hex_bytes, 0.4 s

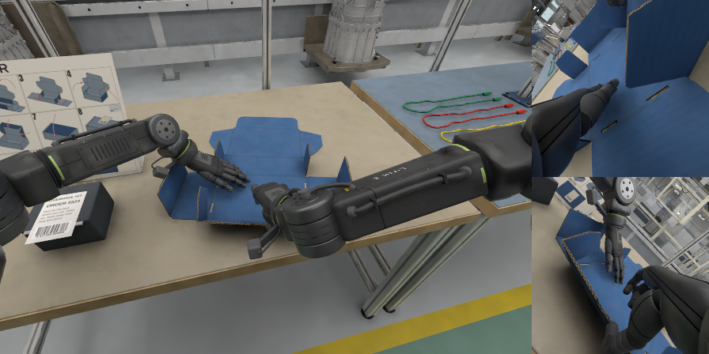R -6 413 309, -10 97 23, -39 -25 88, 29, tips 14 10 90, 13 68 91, 5 37 63, -9 34 56, -18 32 50. L -138 482 444, -5 100 2, -99 -4 -10, 26, tips 46 -87 63, 21 -120 81, 1 -131 83, -16 -121 82, -34 -104 71. Base. Head 0 45. Camera 474, 0 70 71, 100 0 0

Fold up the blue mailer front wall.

7C388A812800800800B6A7F580E7F98008008008008008008008008008008008007E9802812800801800DD080080080080C7FF7F781C7FC80280C80380C800800800800800800800800
